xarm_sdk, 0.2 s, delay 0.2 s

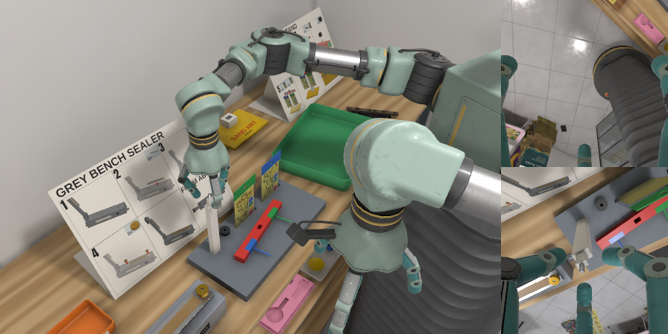R 573 -301 227, 0 0 -100, -80 60 0, 44, tips 0 -30 146, 26 15 146, -26 15 146. L 533 109 372, 0 0 -100, 0 -100 0, 142, tips 0 82 147, 71 -41 147, -71 -41 147. Base. Camera 825 328 892, -37 -65 -66, -86 50 -1
right.set_servo_cartesian([572.7, -301.0, 226.5, 179.7, -0.1, -126.8])
right.set_gripper_position(262)
right.move_thumb(0.0, -30.4, 145.7)
right.move_index(25.8, 14.7, 145.8)
right.move_middle(-25.8, 14.7, 145.8)
left.set_servo_cartesian([532.7, 109.0, 372.3, -180.0, 0.1, 0.0])
left.set_gripper_position(850)
left.move_thumb(0.0, 82.0, 146.6)
left.move_index(71.1, -41.0, 146.5)
left.move_middle(-71.1, -41.0, 146.5)
base.move(0.0, 0.0, 0.0)

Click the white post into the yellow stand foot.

right.set_servo_cartesian([572.8, -301.2, 187.1, 179.8, 0.0, -126.8])
right.set_gripper_position(200)
right.move_thumb(0.0, -25.8, 145.7)
right.move_index(19.7, 11.0, 144.9)
right.move_middle(-19.7, 11.0, 144.9)
left.set_servo_cartesian([532.7, 109.0, 372.2, -180.0, 0.0, 0.1])
base.move(0.1, 0.0, 0.0)
